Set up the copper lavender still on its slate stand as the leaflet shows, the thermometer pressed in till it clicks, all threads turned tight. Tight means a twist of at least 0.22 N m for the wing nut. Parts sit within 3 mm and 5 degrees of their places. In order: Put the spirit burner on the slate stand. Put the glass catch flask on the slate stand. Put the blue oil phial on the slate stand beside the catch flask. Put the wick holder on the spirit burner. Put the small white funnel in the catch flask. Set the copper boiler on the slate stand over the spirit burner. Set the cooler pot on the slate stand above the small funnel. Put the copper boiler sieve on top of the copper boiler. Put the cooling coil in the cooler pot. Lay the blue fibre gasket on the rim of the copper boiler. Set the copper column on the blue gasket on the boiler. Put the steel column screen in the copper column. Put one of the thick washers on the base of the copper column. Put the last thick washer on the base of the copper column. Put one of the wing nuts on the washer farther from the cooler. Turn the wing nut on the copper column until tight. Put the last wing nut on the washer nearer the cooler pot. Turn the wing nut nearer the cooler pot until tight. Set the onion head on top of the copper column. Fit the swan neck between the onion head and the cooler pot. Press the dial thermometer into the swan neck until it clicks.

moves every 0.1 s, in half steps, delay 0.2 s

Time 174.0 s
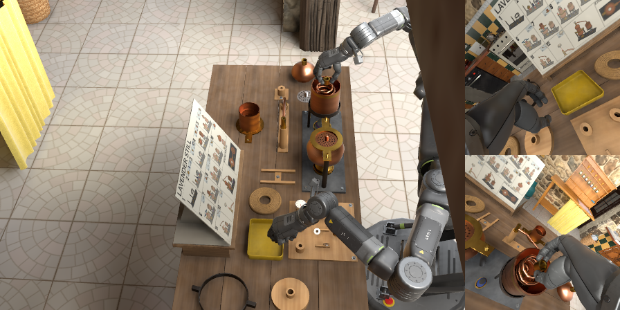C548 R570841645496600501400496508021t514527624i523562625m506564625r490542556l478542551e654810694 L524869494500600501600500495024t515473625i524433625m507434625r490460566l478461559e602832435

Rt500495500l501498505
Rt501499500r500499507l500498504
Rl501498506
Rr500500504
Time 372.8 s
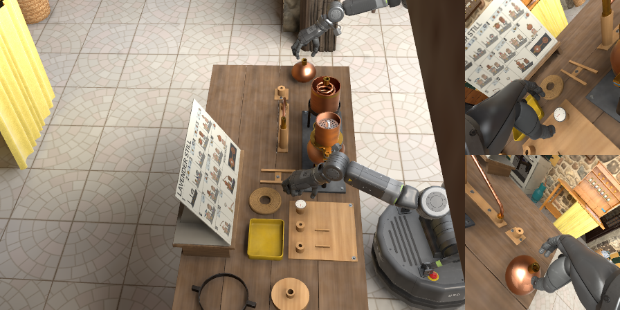C548 R558876726492600499402492482051t515514624i524579625m506581625r490540566l479539559e659806726 L540875542498600500594502466065t515494624i524413625m506413625r490460566l479461559e634838500

Rt500505500i500497500m500497500r500500499
Rt500498500i500501500m500499500r500501500
R501502498t500504500i500495500m500495500
R503510499t500504500m501495500
R503520499499500502500
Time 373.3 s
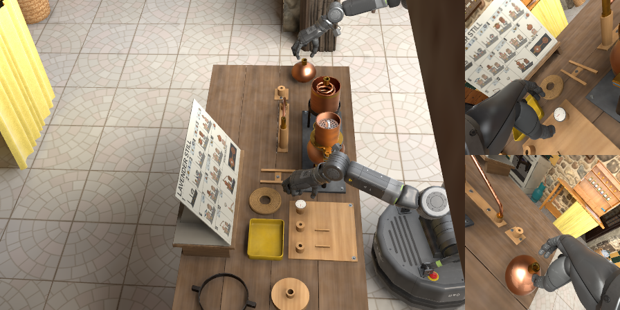C548 R558876726492600499402492482045t515517624i523577625m506577625r490541566l479539559e659806726 L540875542498600500594502466065t515494624i524413625m506413625r490460566l479461559e634838500

R503530499t500504500i500495500m500495500
R503528499t500504500m500495500r500499500
R503520499t500504500i500496500m500495500
R503508499t500504500i500496500m500495500
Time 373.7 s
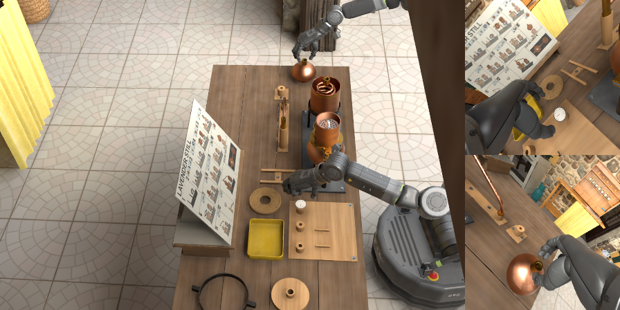C548 R558882726491600498402491483033t515523624i523570625m506571625r490541566l479539559e658808726 L540875542498600500594502466065t515494624i524413625m506413625r490460566l479461559e634838500

Rt500504500i500496500m500495500
Rt500504500i500496500m500495500
R502498496t500504500i500495500m500495500
Rt500504500i500495500m500500499
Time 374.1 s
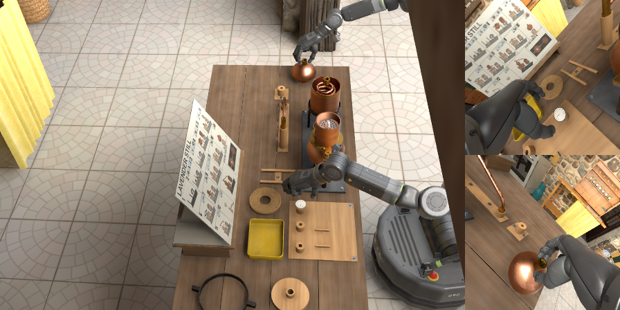C548 R558884726491600498402491483024t515527624i523566625m506566625r490540566l479539559e658808726 L540875542498600500594502466065t515494624i524413625m506413625r490460566l479461559e634838500

Rt499500500i500499500m500499500
Rt501510497i499496498m500495498r500501499l500500499
Rt502518494i499492497m499490497r500500497l500500497
Rt502520494i499491497m499490496l501500497
Ri499490497m499490496r500500497
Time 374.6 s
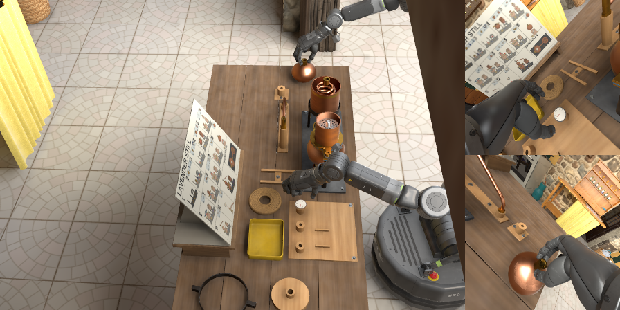C548 R558884726491600498402491482019t515530624i523564625m506564625r490540565l479539559e658808726 L540875542498600500594502466065t515494624i524413625m506413625r490460566l479461559e634838500

Rt502518494m500490496r500500497l501501498
Rl500500498
Rr500500497l500500498
Rr500500497l500500498
hold
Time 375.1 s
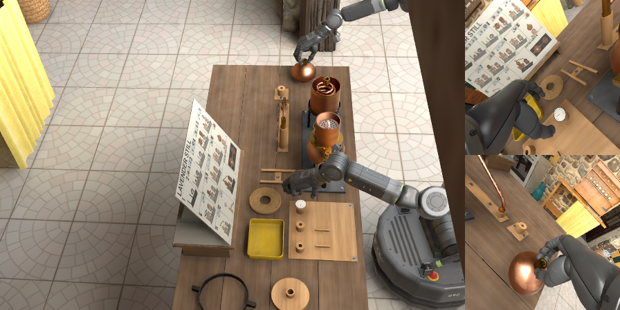C548 R558884726491600498402491482017t515531624i524563625m506563625r491540561l479539555e658808726 L540875542498600500594502466065t515494624i524413625m506413625r490460566l479461559e634838500

R501494498r500501498l500501498
R501484498
R502468496
R503438490500498500500t502521493i498489497m500489496r499501499l500501499
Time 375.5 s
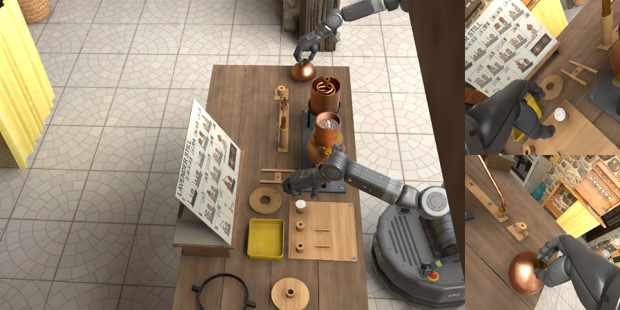C548 R558883726491600498402491482017t515531624i524563625m506563625r491541558l479540552e658808726 L540875542498600500594502466065t515494624i524413625m506413625r490460566l479461559e634838500

R506412480t503523491i497488496m500488495
R504398466500498500500t503526489i497486495m499486494r499501499
R505394453500496500500t503526490r500501499l500501499
R505396439500496500500m499487494
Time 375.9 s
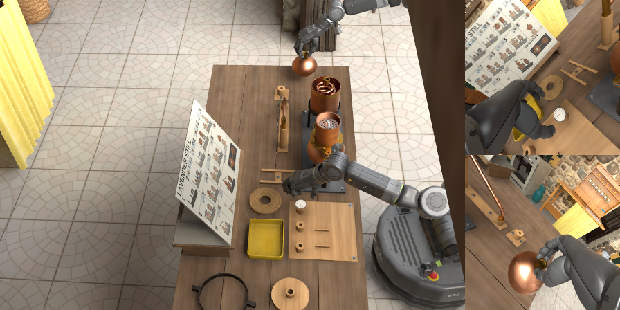C548 R559868722491600498402491481016t516531624i523563625m506562625r490541557l478541551e662805727 L540875542498600500594502466065t515494624i524413625m506413625r490460566l479461559e634838500

R507400431500494500500r500501499
R507404427500494500500
R507406422500494500500
R507410418500494500500e484474492
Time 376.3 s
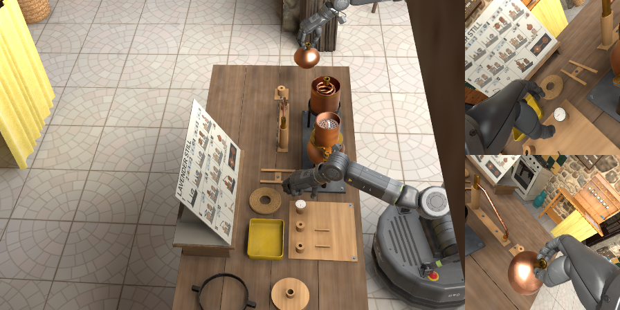C548 R560846707491600498403491477016t517531624i523563625m505561625r490542556l478542551e664802728 L540875542498600500594502466065t515494624i524413625m506413625r490460566l479461559e634838500

R507412413500492500500t500526490r500501500e479468489
R507418413500492500500e480464487
R507420413500492500500
R509422410500492500500
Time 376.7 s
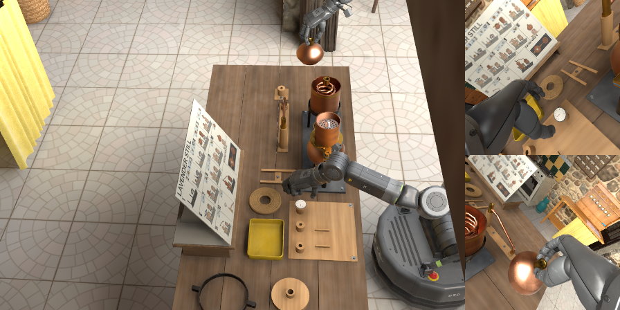C548 R560831692491600498404491473016t516531624i523563625m505562625r490543556l478542551e661796726 L540875542498600500594502466065t515494624i524413625m506413625r490460566l479461559e634838500

R509424405498492499500
R509430401498492499500
R507436400500494500500e463452467
R508442394500494500500e463448463
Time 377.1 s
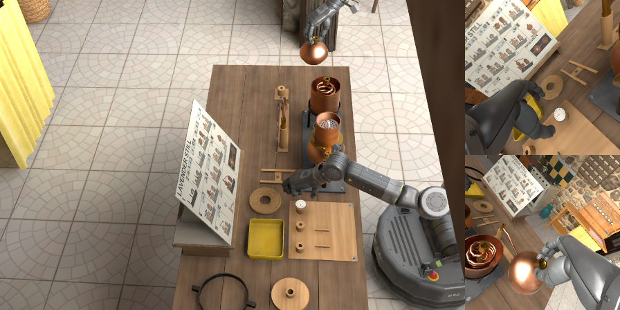C548 R562815670492600497406491467016t516531624i523563625m505562625r490543556l478542551e654789721 L540875542498600500594502466065t515494624i524413625m506413625r490460566l479461559e634838500

R509448392500492500500e462452460
R510460390500492500500e460458456
R509468387500494500500e458460451
R510480386500494500500e458462446
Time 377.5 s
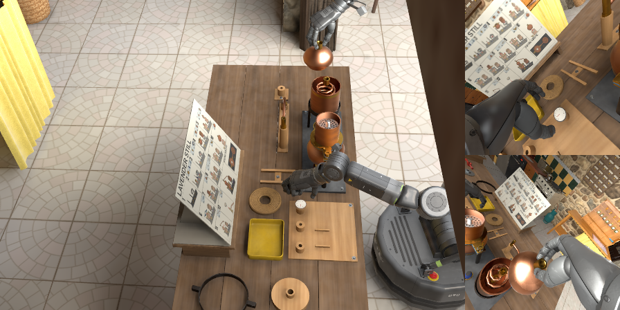C548 R563805648492600497408491462016t516531624i523563625m505562625r490543556l478542551e646778713 L540875542498600500594502466065t515494624i524413625m506413625r490460566l479461559e634838500

R510488383499494502500t499526490e458464442
R509496385499494502500e460466438
R509504385e458470433
R510510383500496500500e457474428
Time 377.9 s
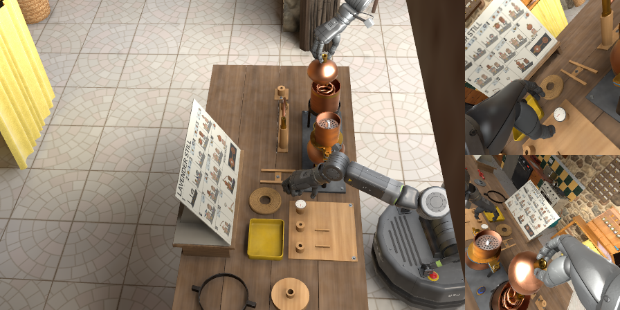C548 R565804624492600497409491459016t515531624i523563625m505562625r490543556l478542551e638771701 L540875542498600500594502466065t515494624i524413625m506413625r490460566l479461559e634838500

R511514384e459478424
R509514392e465480425
R510518404e468486427
R507522427e475494444
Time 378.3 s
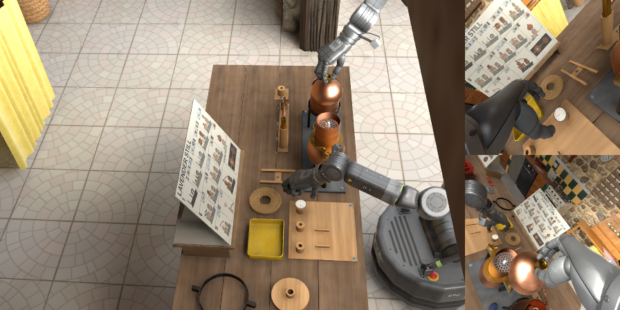C548 R566807603492600497410492457016t514531624i523563625m505562625r490543556l478542551e629765685 L540875542498600500594502466065t515494624i524413625m506413625r490460566l479461559e634838500

R506524454e481502463
R504522480e489506483
R503518495e494506495
R502510501e497504501
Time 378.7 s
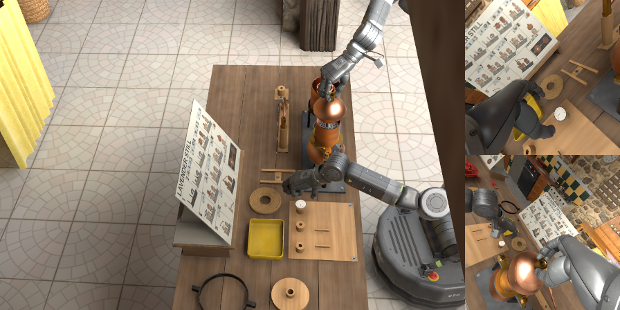C548 R567813591492600497410491458016t514531624i523562625m505562625r490543556l478542551e625765676 L540876542498600500594502466065t515494624i524413625m506413625r490460566l479461559e634838500

hold
R504498502
hold
hold
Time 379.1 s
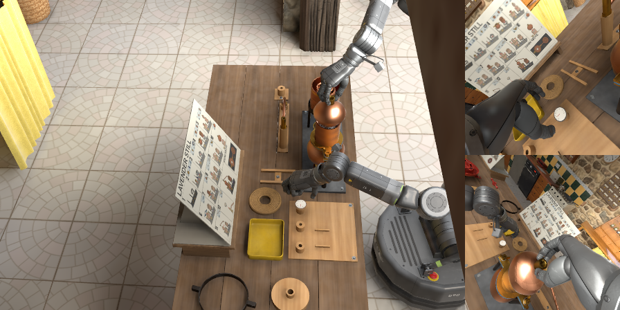C548 R567815591492600496410491458016t514531624i523562625m505562625r490543556l478542551e625765676 L540875542498600500594502466065t515494624i524413625m506413625r490460566l479461559e634838500

hold
hold
hold
R503496504
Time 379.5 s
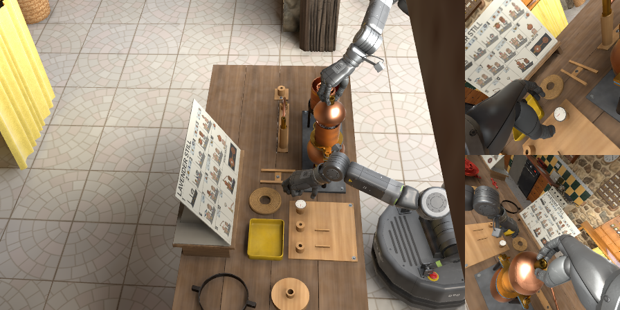C548 R567815591492600496410491458016t514531624i523562625m505562625r490543556l478542551e625765676 L540875542498600500594502466065t515494624i524413625m506413625r490460566l479461559e634838500

hold
R503496504
hold
hold
hold
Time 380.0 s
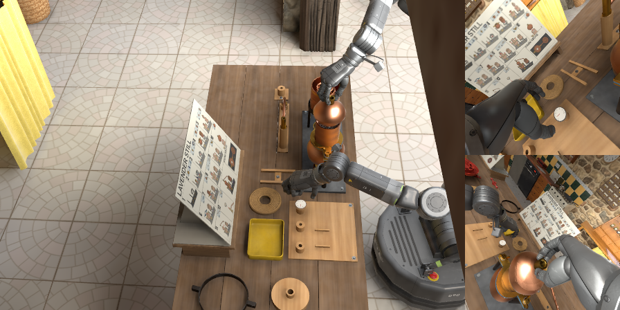C548 R567815592492600496410491458016t514531624i523562625m505562625r490543556l478542551e625766677 L540875542498600500594502466065t515494624i524413625m506413625r490460566l479461559e634838500

R502496501
R500498500
R498502499
R500504500
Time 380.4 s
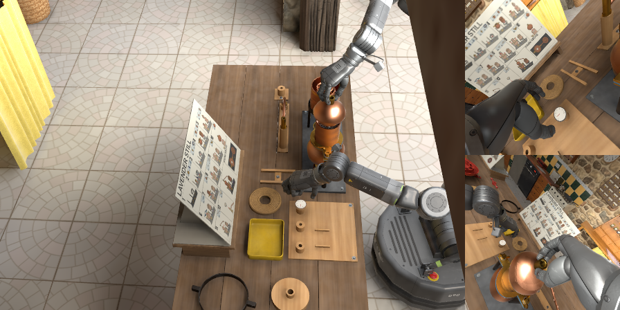C548 R567815592492600496410491458016t514531624i523562625m505562625r490543556l478542551e625766677 L540875542498600500594502466065t515494624i524413625m506413625r490460566l479461559e634838500

R502506501
R504508502
R504508502
R502506501
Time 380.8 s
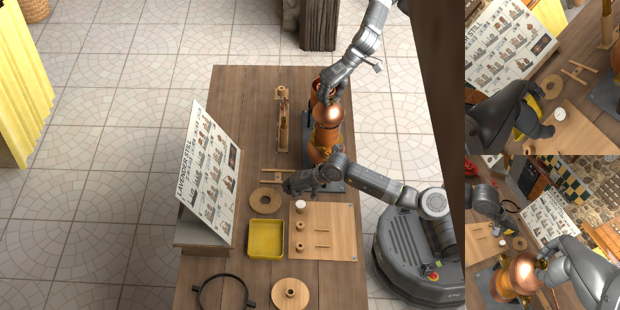C548 R566817592492600497410491458016t514531624i523562625m505562625r490543556l478542551e624766677 L540875542498600500594502466065t515494624i524413625m506413625r490460566l479461559e634838500

R502506501
R503506499 L502498501
R503506499
R502504501
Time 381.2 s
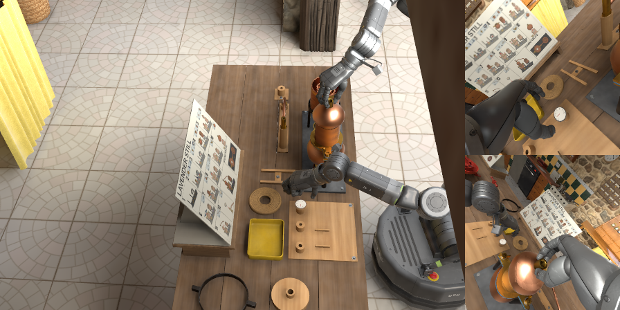C548 R566819592492600497410491458016t514531624i523562625m505562625r490543556l478542551e624767677 L540875542498600500594502466065t515494624i524413625m506413625r490460566l479461559e634838500

R502502501
Rt502526490m501487494
hold
hold
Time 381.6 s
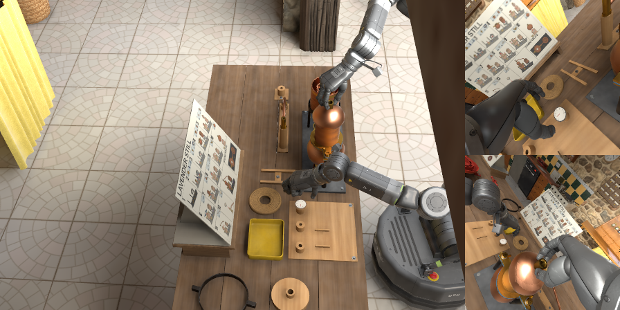C548 R566820592492600496410491458016t515531624i523562625m506562625r490543556l478542551e623768677 L540875542498600500594502466065t515494624i524413625m506413625r490460566l479461559e634838500

R502496501
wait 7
R502498501t501519494i498490497m500491497
R503500499t500506498i499497499m500497499
R503502499t500499500i500501500m500501500
Rt500499500i500501500m500501500
Rt500499500i500502500m500502500
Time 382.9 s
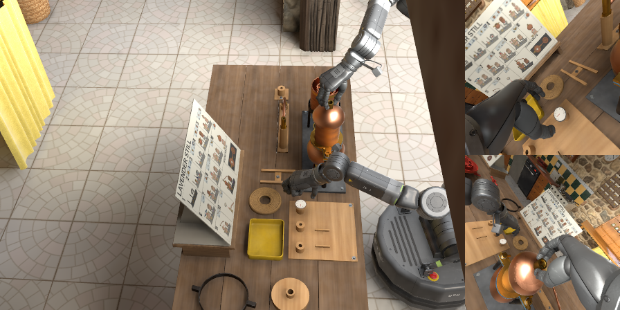C548 R566820592492600496410491458019t515529624i524564625m506563625r490543556l478542551e623768677 L540875542498600500594502466065t515494624i524413625m506413625r490460566l479461559e634838500

Rt500498500i500502500m500502500
Rt500494500i500507500m500507500r500499502l500499501
Rt500492500m500508500r500498503l500498504
Rt500495500m500506500r500498507l501498506
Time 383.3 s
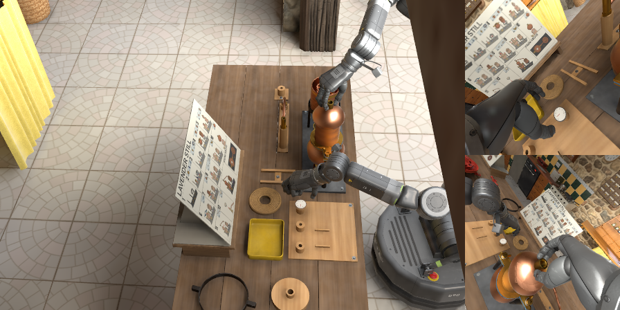C548 R566820592492600497410491458028t515525624i524568625m506568625r490543557l478542551e623768677 L540876542498600500594502466065t515494624i524413625m506413625r490460566l479461559e634838500

Rm500502500r500500505l500499504
Rr500499503
Rt500501500r500500502l500500502
Rr500500502
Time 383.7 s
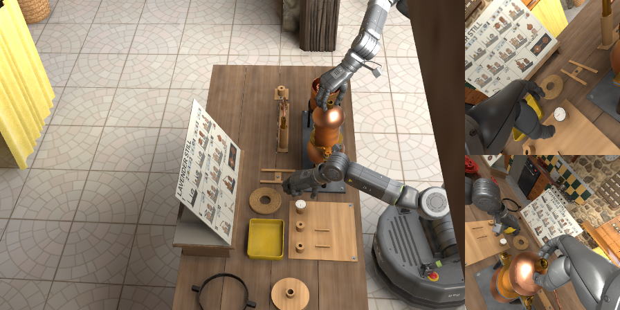C548 R566820592492600497410491458035t515522624i524571625m506572625r490541563l478540557e623768677 L540875542498600500594502466065t515494624i524413625m506413625r490460566l479461559e634838500

Rr500500502
Rr500500502l500500501
Rt500499500i500501500
R504490502m500501500r500499501l501500501
R504478502r500499501
R499468506t500499500
R495464513l500499501
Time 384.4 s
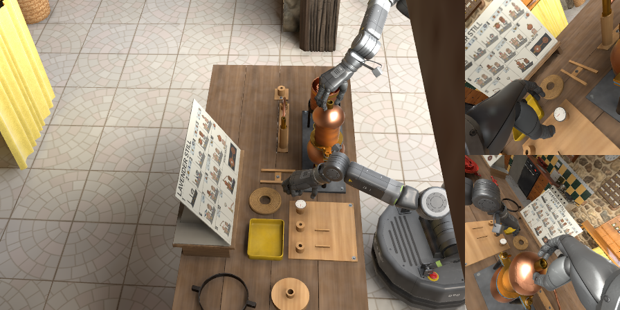C548 R566819592492600496410491458036t515521624i524572625m507573625r490540566l479540559e624767677 L540876542498600500594502466065t515494624i524413625m506413625r490460566l479461559e634838500

R486474535498502499500
R475490561494506499500
R464508585490512497500e515524558
R457520599487518495500e516530560
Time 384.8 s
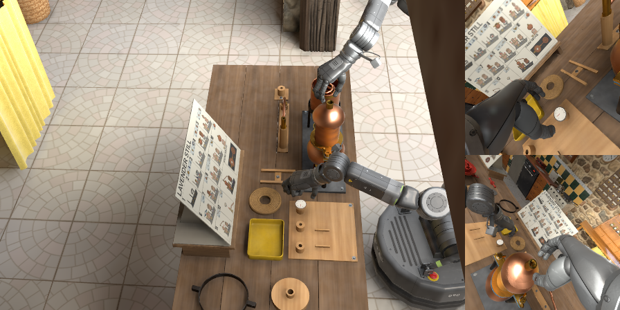C548 R563814598492600495409491459037t515521624i524572625m507573625r490540566l479539560e625768682 L540875542498600501594502466065t515494624i524413625m506413625r490460566l479461559e634838500

R455532603485522494500e518536561
R457544599482524495500
R460558594480526494500
R462566589480528494500
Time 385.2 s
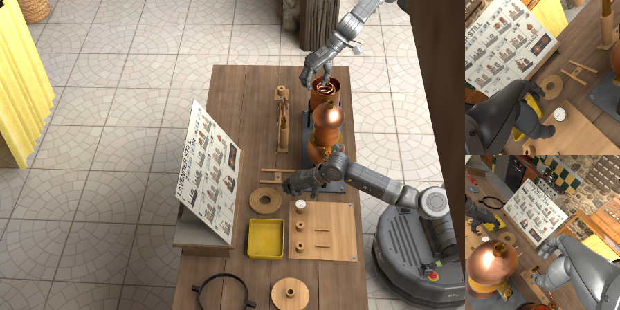C548 R552822621495598483403491477037t515521624i524572625m507573625r490540566l479539560e629776695 L540876542498600500594502466065t515494624i524413625m506413625r490460566l479461559e634838500

R463574582482526495500
R466576577482524495500e509542530
R466584573482524495500
R467586566484524496500
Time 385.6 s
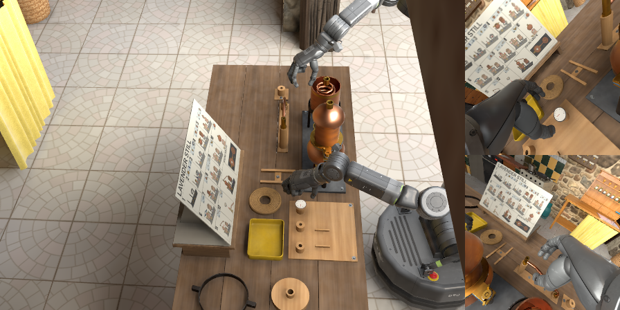C548 R545836636495596472400493494037t515521624i524572625m507573625r490540566l479539560e631786704 L540875542498600500594502466065t515494624i524413625m506413625r490460566l479461559e634838500

R468590557488518496500
R465590545490514497500
R467586528e477536483
R470572505
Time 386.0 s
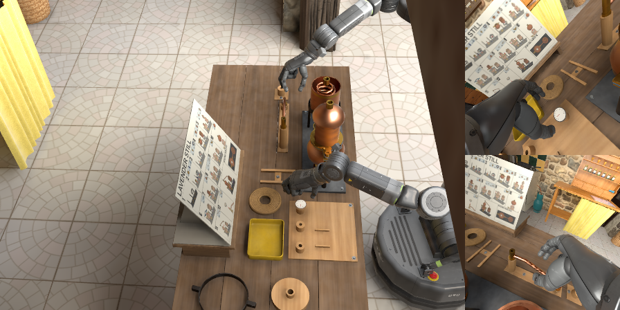C548 R538855648494593464400497508037t515521624i524572625m507573625r490540566l479539560e631797706 L540875542498600500594502466065t515494624i524413625m506413625r490460566l479461559e634838500

R477550492
R488534489
R493514492
R500504496500502500500
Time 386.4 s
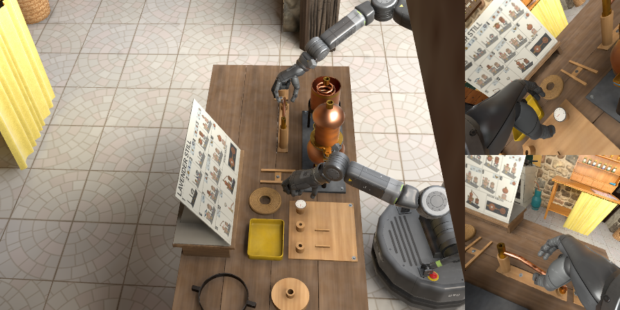C548 R532867648494593463400497509037t515521624i524572625m507573625r490540566l479539560e626802702 L540876542498600500594502466065t515494624i524413625m506413625r490460566l479461559e634838501

hold
hold
hold
hold
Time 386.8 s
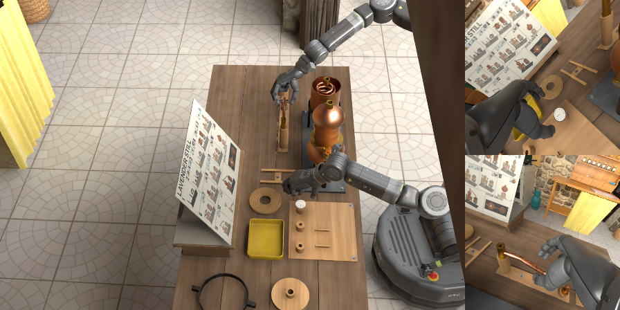C548 R532868648493593463401497510037t515521624i524572625m507573625r490540566l479539560e626802701 L540875542498600500594502466065t515494624i524413625m506413625r490460566l479461559e634838501

hold
hold
R502496496
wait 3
R502506496500498500500t500503500i500497500m500496500
R500514491t500505500i500496500m500495500
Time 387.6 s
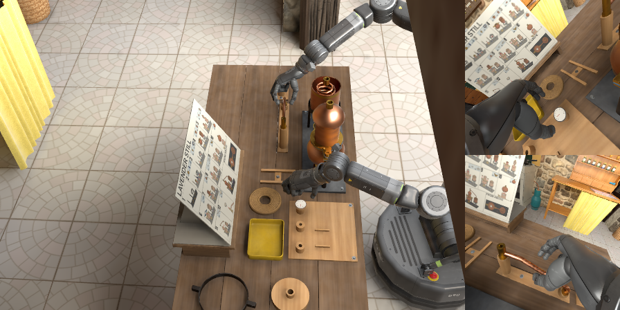C548 R532868648493593463401497510037t515521624i524572625m507573625r490540566l479539560e626802701 L540875542498600500594502466065t515494624i524413625m506413625r490460566l479461559e634838501

R500524487500498500500i500496500m500495500
R500526487t500504500i500496500m500494500
R500522491t500504500i500496500m500494500
R501512494t500504500i500496500m500494500
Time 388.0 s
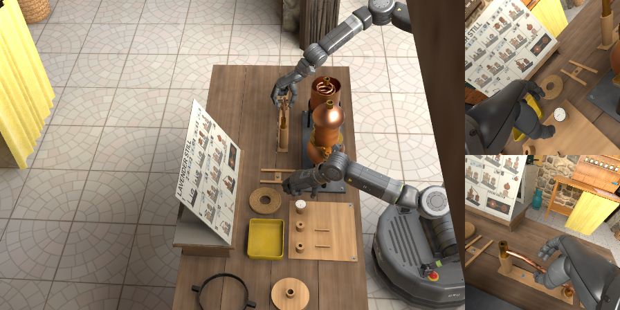C548 R532874645494593463400497508025t515526624i524567625m506566626r490540566l479539560e624804699 L540876542498600500594502466065t515494624i524413625m506413625r490460566l479461559e634838501

R503506495t500504500i500496500m500494500
Rt500504500i500496500m500494500
Rt500504500i500496500m500494500
Rt500504500i500495500m500494499
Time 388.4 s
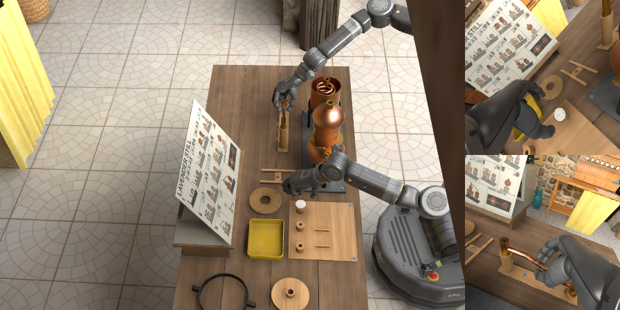C548 R531875645494593463400497508015t515531624i524562625m507559626r490540566l479539560e624805698 L540875542498600500594502466065t515494624i524413625m506413625r490460566l479461559e634838501

Rt500504500i500495500m500494499
Rt500499500i500495500m500499499
Ri500495500
Ri500495500
